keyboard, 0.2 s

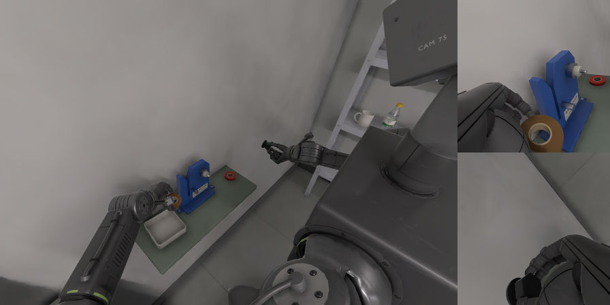R 211 518 709, -75 0 66, 22 94 26, 23, tips 11 21 104, 19 57 105, 5 58 105, -9 36 47, -18 35 43. L -144 560 439, 39 89 23, 25 14 -96, 32, tips 13 -9 105, 13 -70 105, 5 -38 52, -8 -35 47, -18 -35 43. Base. Camera 715, 5 62 78, 100 -7 0

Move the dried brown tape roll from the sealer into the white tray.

R> x15 L> a14 r2 s5 k3 q2 l5 x15
